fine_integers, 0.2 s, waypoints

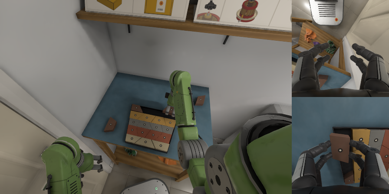R 467 -287 69, 0 0 -100, -80 60 0, 42, tips 19 -29 146, 18 29 146, -18 29 146, -18 -29 146. L 276 191 69, 0 0 -100, 0 100 0, 58, tips 19 37 146, 18 -37 147, -18 -36 146, -18 37 147. Base. Camera 104 -21 730, 59 -17 -79, -28 -96 0
46724,-28667,6871,13991,-28115,5,4153,1850,-2890,14575,1842,2863,14576,-1842,2860,14583,-1842,-2892,14598,27552,19117,6943,-13,-31378,60,5762,1858,3702,14643,1842,-3661,14662,-1842,-3648,14645,-1842,3668,14668,0,0,0

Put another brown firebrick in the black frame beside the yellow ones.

45762,-28664,6793,15525,-27301,-17,2677,1850,-535,13776,1842,-638,13177,-1842,-593,13184,-1842,609,13198,27616,19117,6932,-14,-31398,62,5812,1858,3656,14632,1842,-3611,14668,-1842,-3587,14650,-1842,3702,14671,10,1,9
